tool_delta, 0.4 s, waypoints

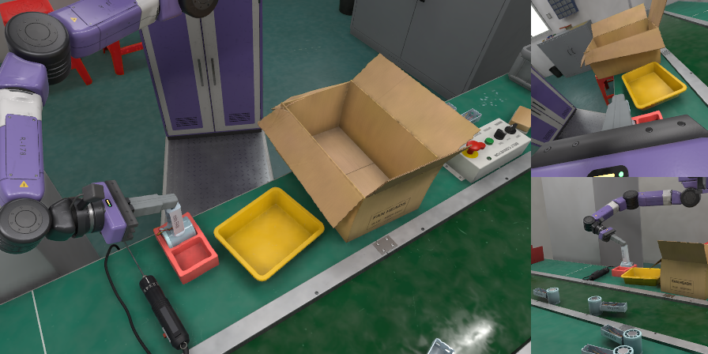R -192 620 477, 71 45 54, 55 11 -83, 0. Camera 802, 0 75 66, 100 0 0

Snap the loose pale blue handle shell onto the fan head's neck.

R492499505501494502500
